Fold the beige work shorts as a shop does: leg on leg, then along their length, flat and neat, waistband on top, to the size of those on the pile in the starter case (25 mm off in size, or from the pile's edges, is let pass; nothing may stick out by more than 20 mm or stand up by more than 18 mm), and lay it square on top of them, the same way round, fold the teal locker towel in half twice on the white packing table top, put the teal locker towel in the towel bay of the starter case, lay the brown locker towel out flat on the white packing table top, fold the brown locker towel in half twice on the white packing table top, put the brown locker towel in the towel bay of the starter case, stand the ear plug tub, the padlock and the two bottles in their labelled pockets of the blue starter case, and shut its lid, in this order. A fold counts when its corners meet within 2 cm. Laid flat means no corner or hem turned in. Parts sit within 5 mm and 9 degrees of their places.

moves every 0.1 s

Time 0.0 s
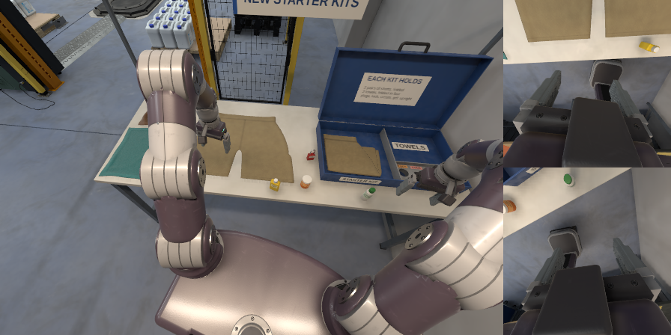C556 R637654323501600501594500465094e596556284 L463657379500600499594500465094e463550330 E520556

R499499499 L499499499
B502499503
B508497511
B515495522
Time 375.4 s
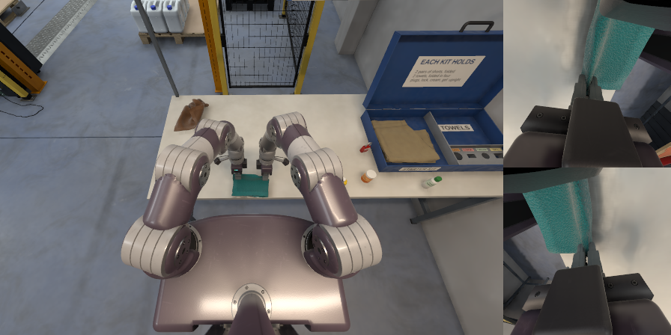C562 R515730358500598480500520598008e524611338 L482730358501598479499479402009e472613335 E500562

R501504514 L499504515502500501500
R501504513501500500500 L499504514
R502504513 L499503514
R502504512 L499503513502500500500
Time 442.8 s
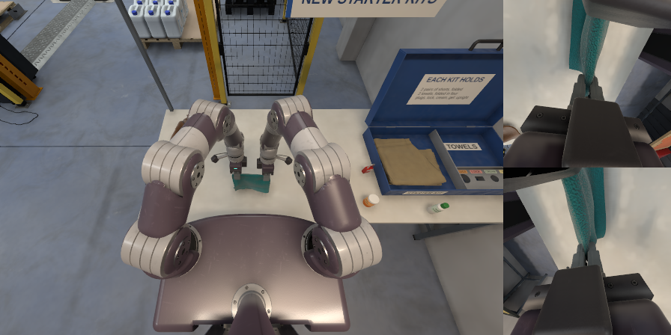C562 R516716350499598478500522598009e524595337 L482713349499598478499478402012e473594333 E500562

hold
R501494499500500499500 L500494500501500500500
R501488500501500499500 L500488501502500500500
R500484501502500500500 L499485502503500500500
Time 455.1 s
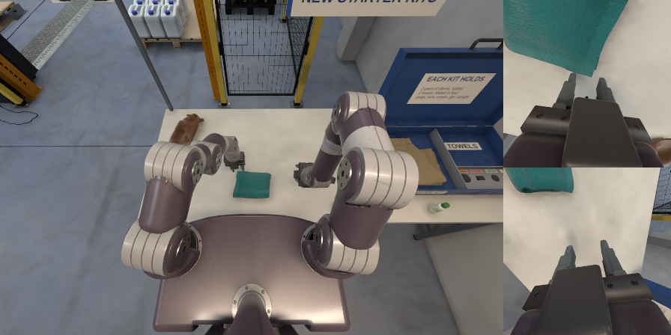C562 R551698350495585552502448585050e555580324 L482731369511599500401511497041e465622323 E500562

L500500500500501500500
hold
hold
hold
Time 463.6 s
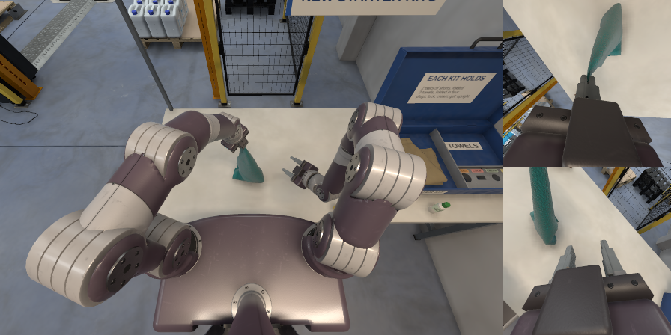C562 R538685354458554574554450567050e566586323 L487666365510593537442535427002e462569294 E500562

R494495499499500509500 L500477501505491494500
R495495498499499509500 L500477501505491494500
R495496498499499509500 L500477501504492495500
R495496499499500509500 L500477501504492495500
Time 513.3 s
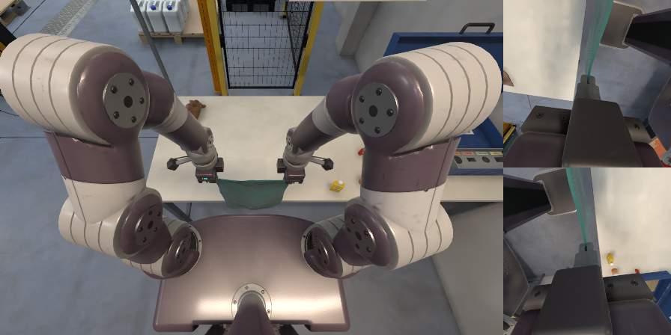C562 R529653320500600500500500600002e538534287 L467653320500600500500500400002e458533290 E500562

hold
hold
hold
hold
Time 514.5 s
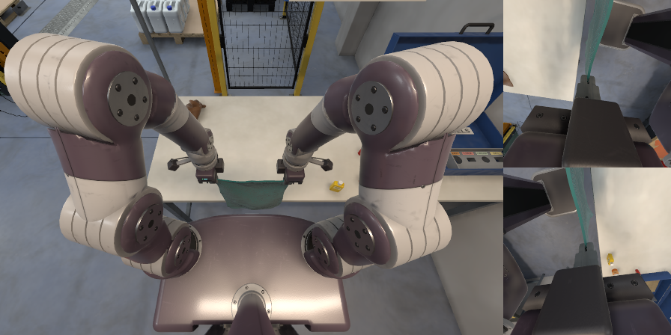C562 R529655320500600500500500600002e538535289 L467655320500600500500500400002e458534291 E500562

R500515501 L501516502500501500500
R500517501 L501517503
R500518502500501500500 L500518503
R500518503499501500500 L500518504499500500500
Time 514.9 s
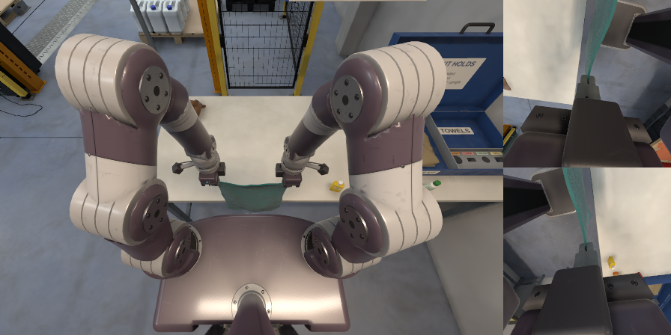C562 R528662321500600500501500600002e536539296 L467663321500600499499499400002e461538299 E500562

R500519506498500500500 L500519507498500500500
R500519511498500500500 L500519511498500500500
R500520515498500500500 L500520515498500500500
R500520517498500500500 L500520518498501500500
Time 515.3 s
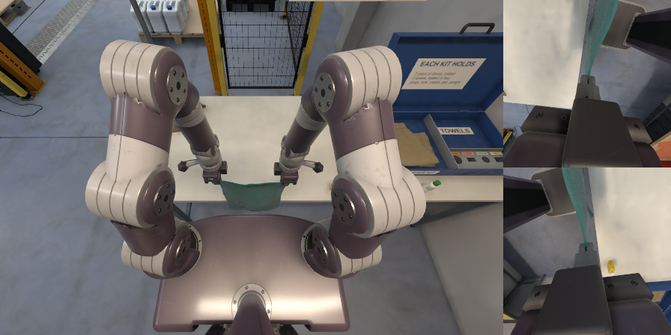C562 R529672326500600496501504600002e534547307 L467672327500600496499496400002e463546310 E500562

R500521519498500500500 L500521519498501500500
R500521520498500500500 L500521520498500500500
R500522520 L500522519
R500523518499500500500 L500523518499500500500
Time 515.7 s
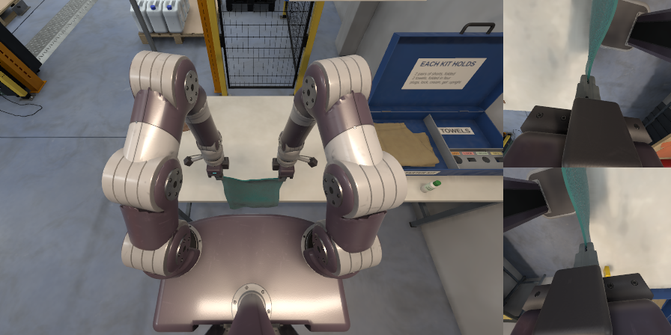C562 R529682335500600493501507600002e533557318 L467683335500600492499492400002e463556320 E500562

R500524517 L500524518
R500524518 L500524518
R500525518500500500500 L500524519500500500500
R500525518 L500524519
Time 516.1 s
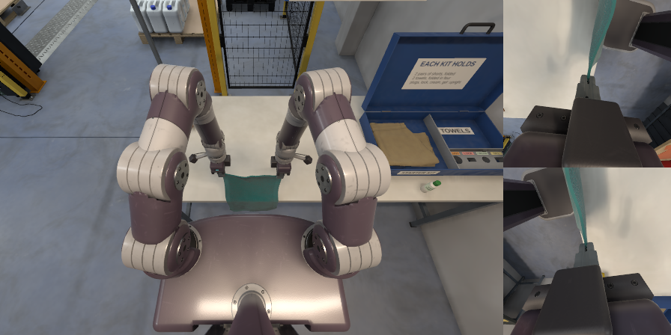C562 R529693343500600491501509600002e533568326 L467694344500600491499491400002e464568329 E500562

R500524518500500500500 L500524519500500500500
R500524519499500500500 L500524518
R500523519 L500523518500500500500
R500522519 L500522519499500500500
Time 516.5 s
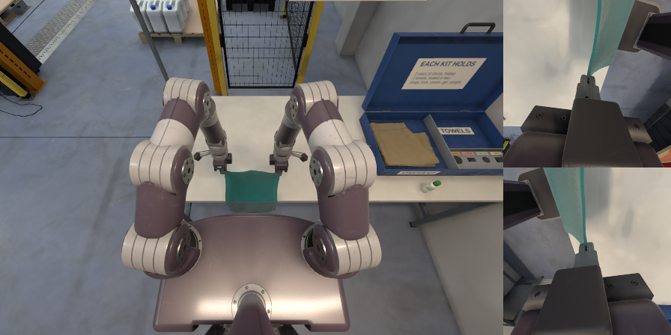C562 R529704352500599489501511599002e533581333 L467705352500599490499490401002e463580335 E500562

R500521519 L500521519
R500520519500500501500 L500520519
R500519519 L500519519
R500518519 L500518519
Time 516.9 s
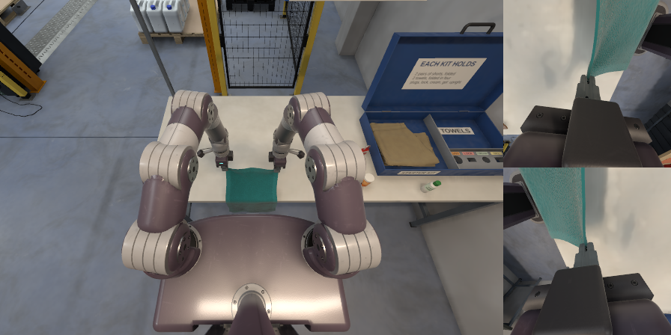C562 R529714361500599489501511599002e534592337 L467714361500599489499489401002e463592339 E500562

R500517518 L500517519
R500515518 L500515518
R500514517 L500514517
R500513516 L500513515
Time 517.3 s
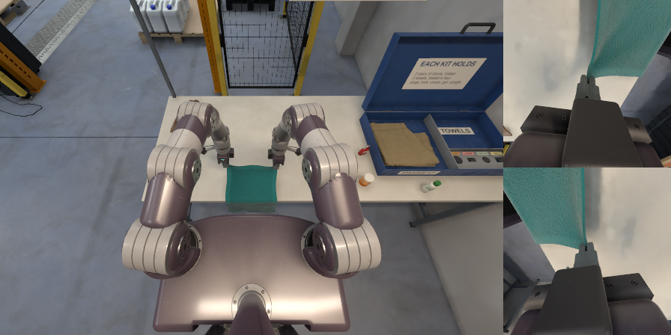C562 R529721369500599489501511599002e534603339 L467722369500599489499489401002e462602341 E500562

R500512515 L500511515
R500511514 L500510514
R500509512 L500509512
R500507510 L500508510
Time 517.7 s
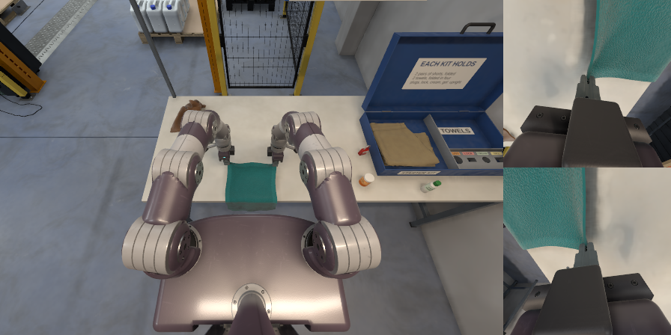C562 R529726375500599489501511599002e535612340 L467727375500599489499489401002e462611341 E500562

R500504505
L500500501
hold
hold
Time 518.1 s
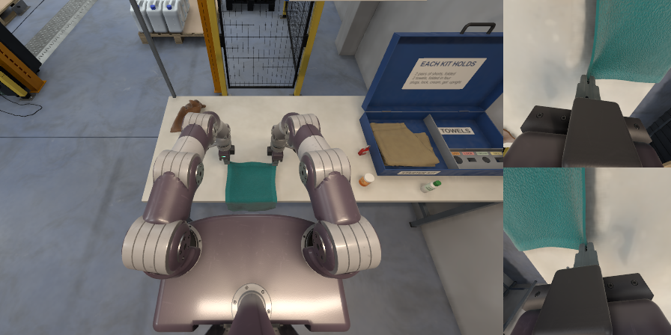C562 R529726376500599490501510599002e535614340 L467727377500599490499490401002e462613342 E500562

R500499499
hold
hold
B502500500
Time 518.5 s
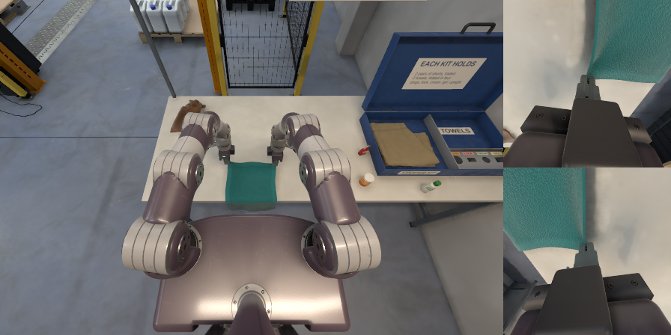C562 R529727376500599490501510599002e535614340 L467727377500599490499490401002e462613341 E500562

B511500500
B522500500
B533500500
B542500499
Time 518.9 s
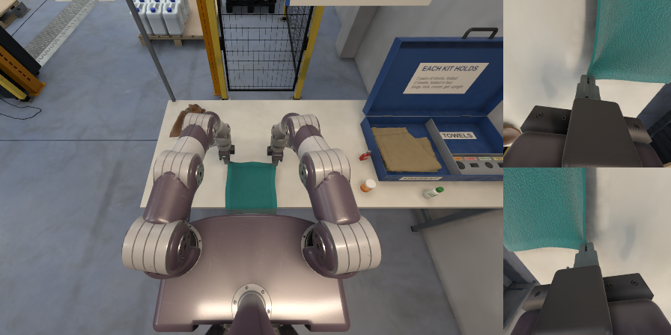C562 R529726377500599490501510599002e535614339 L467727378500600490499490401002e462614341 E500562

B549500499
B552500500
B552500500
B549500499
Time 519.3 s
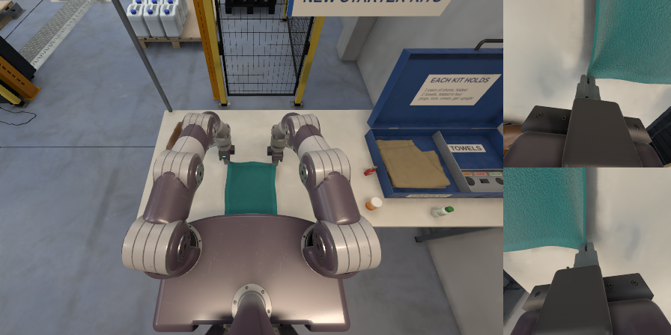C562 R529727376500599489501511599002e535614337 L467728376500599489499489401002e462614338 E500562

B544500499
B536500500
B526500500
B515500500
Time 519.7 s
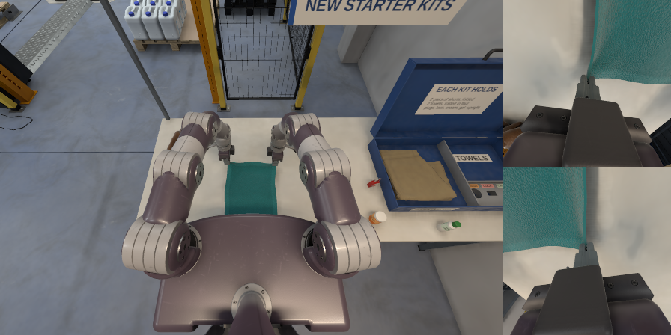C562 R529727375500599489501511599002e535613337 L467728375500599489499489401002e462613339 E500562

hold
hold
hold
hold
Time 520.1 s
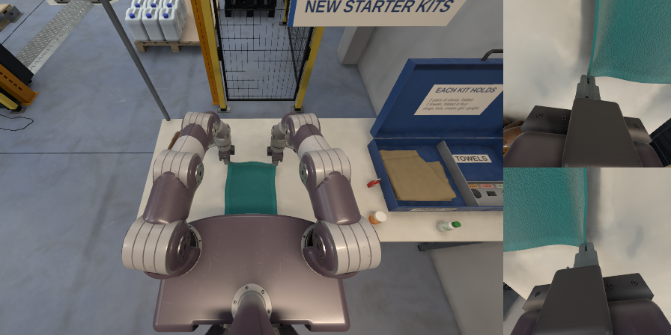C562 R529726376500599490501510599002e535613341 L467727377500599490499490401002e462613342 E500562

hold
hold
hold
hold
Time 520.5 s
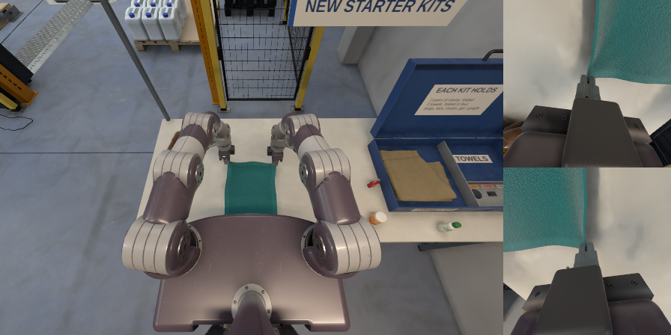C562 R529727376500599490501510599002e535614340 L467727376500599490499490401002e462613341 E500562

R500493494502500500500 L500493494501500500500
R500487491503500500500 L500487491503500500500
R500483488503500500500 L500483488504500500500
R500481485503500500500 L500481485504500500500
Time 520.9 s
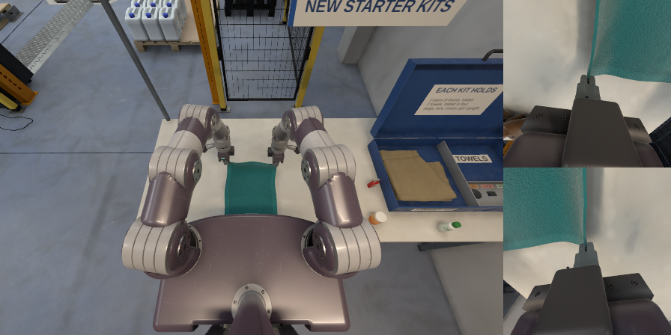C562 R529721372499600494501506600002e535606339 L467722373500600495499495400002e462605341 E500562

R500480482504500499500 L500480482503500500500
R500480480504500499500 L500480480503500500500
R500481478503500500500 L500482478503500500500
R500483476503500501500 L500484476503500500500
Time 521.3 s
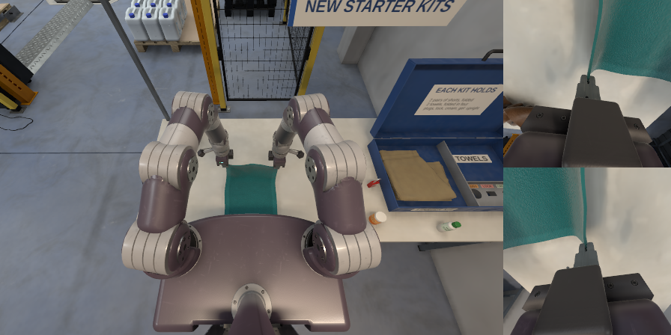C562 R529713364500600501501499600002e533593337 L467714364500600501500501400002e463592339 E500562

R500485475 L500485474503500500500
R500485473502500500500 L500485472502500500500
R500486472502499500500 L500487472502501500500
R500488471502499500500 L500488471502500499500
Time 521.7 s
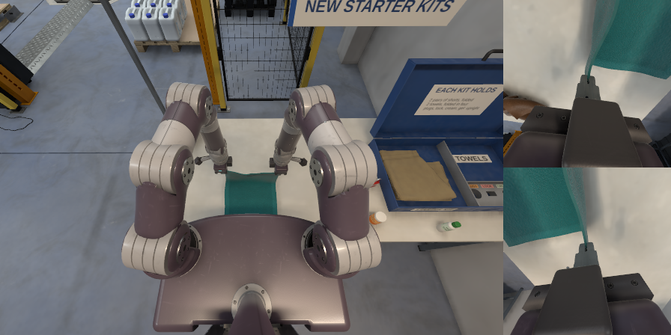C562 R529707352499600505500495600002e533583332 L467708353501600505499505400002e464583335 E500562

R500489471502500501500 L501489471
R500491472 L500491472501500500500
R501493474 L500494474
R500495476501500500500 L500495475
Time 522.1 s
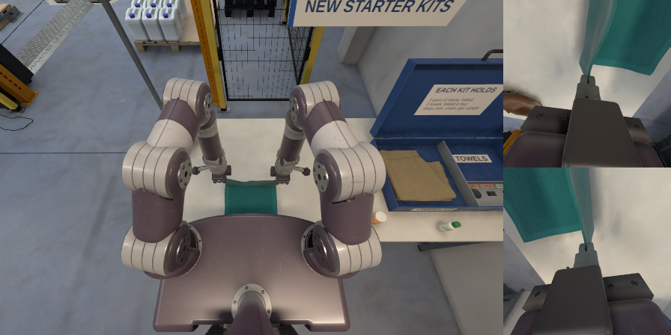C562 R529704341498600506501494600002e532577329 L467704341501600506499506400002e465577332 E500562

R500496478 L500496479500500499500
R500497482 L500498482
R500498490 L500499489
hold
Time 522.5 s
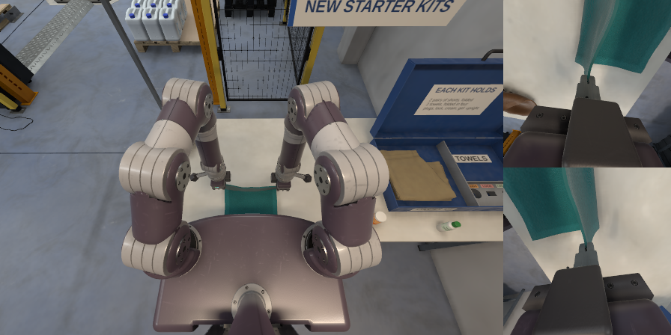C562 R529703335499600507501493600002e531576327 L467704335502600506500506400002e466576330 E500562

R500500499 Le503500505
L500499500501500500500
hold
hold
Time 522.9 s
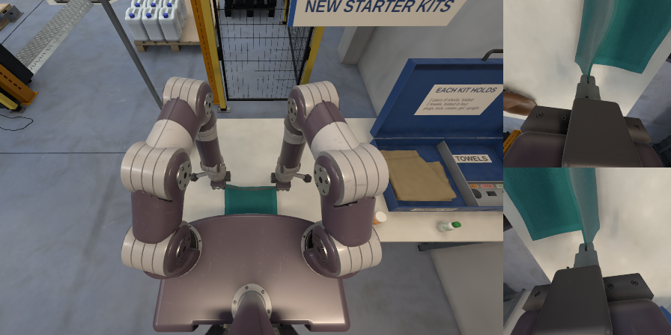C562 R529703335499600507501493600002e530576327 L467703335502600507500507400002e466576330 E500562

hold
hold
hold
R500499500 L501500500
